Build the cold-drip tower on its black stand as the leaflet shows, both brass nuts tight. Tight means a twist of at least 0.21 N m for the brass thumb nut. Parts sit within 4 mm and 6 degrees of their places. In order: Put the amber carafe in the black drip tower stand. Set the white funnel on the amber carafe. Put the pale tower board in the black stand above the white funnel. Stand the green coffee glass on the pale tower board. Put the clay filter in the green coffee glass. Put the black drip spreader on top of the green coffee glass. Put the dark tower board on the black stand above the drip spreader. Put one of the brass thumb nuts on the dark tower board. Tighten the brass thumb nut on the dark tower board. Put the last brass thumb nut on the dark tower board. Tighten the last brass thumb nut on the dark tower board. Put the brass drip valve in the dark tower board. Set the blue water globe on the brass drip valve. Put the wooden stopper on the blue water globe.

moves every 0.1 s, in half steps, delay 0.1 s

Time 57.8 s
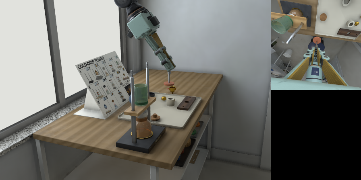C518 R536563533550583476546498589011e590434519

R466438411494534499500
R451444413494532499500
R428462427496530498500
R415482442494528499500
R404500456496526500500
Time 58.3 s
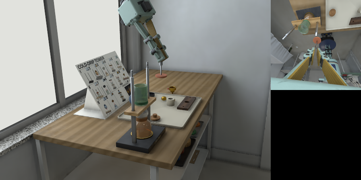C518 R521551513543582463567498574011e588433512

R407512464496522500500
R426522473497518502500
R452530483495512503500
R480520494
R493510500498504504500
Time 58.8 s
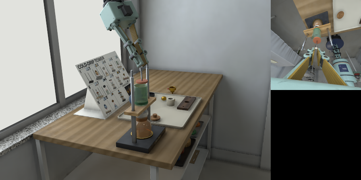C518 R505555507538581457576499565011e581449512

hold
hold
R500512500
R500526500
R500540500
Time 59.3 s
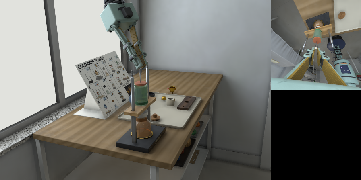C518 R505557507537582456576500565011e581448512

R500546500
R500550500
R500552500
R500550500
R500542500
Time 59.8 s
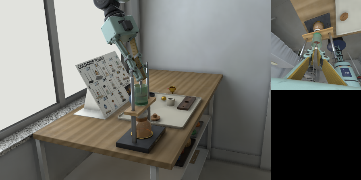C518 R506570506538581456576500565011e578456513

R498532501
R500526500
R500516500
hold
hold
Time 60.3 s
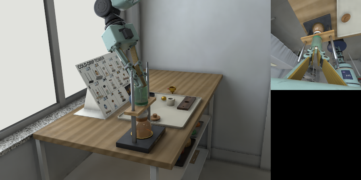C518 R505575507537582456576500565011e577459514

R500504500500500500514
R500504500500500500506
hold
hold
R500502500
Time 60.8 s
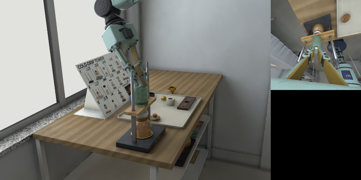C518 R505575507537582456576500565016e577458513

R500490500
R500474500
R500460500
R500456500
R500470500
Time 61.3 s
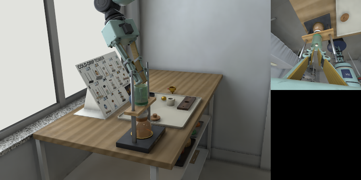C518 R505569507537582456576500565017e579454513

hold
hold
hold
R500478500501498502540
R499454503504498502540
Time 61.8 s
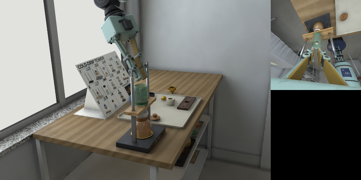C518 R505566507537582456576500565017e579452513

R503420508505496504540
R503404517505494504540
R504400533505492504540
R506414551508490505533
R507446571508490505500
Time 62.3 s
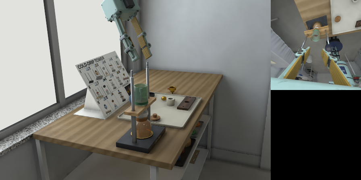C518 R506544513535586463572501569070e585438512

R511476585508490505500
R510512600506490506500
R511538604507488507500
R512554606510488508500
R511562601510488508500
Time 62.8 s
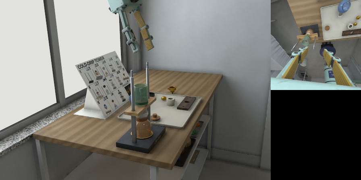C518 R509546538532590471566501575074e588439522

R511566601511488510500
R510566602512486511500
R511564601513486513500
R510564600513486513500
R510564600513486513500
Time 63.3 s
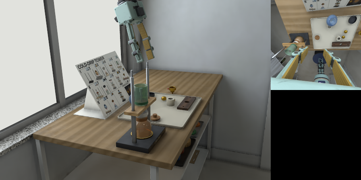C518 R512563564527594480557501582074e590444533

R509564601511486514500
R510564602511488514500
R511564601511488514500
R510566600511488514500
R510566600510486515500
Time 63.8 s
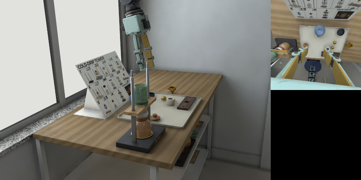C518 R515579589519598489547501588074e594451545

R510564602510488515500
R509564601510488515500
R509566601510488515500
R509568598510490515500
R510572595508490514500
